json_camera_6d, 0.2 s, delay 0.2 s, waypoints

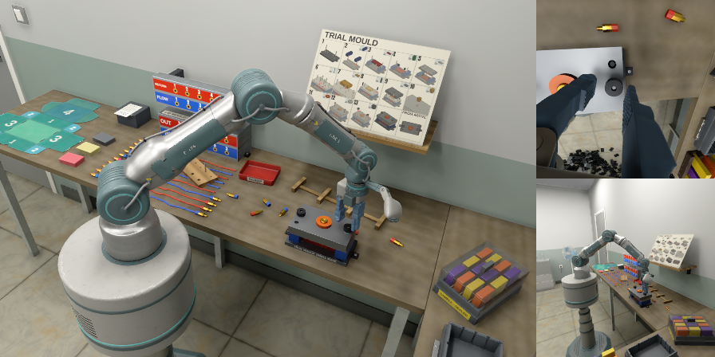R 271 147 1353, 4 84 55, 70 37 -62, 45. Camera 1059, 2 -80 -60
{"arm": {"position": [0.271, 0.147, 1.353], "rotation": [0.717, -0.407, 0.566, 0.696, 0.366, -0.618], "gripper": 0.045}}

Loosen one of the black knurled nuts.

{"arm": {"position": [0.268, 0.162, 1.366], "rotation": [0.717, -0.404, 0.568, 0.696, 0.370, -0.615], "gripper": 0.039}}
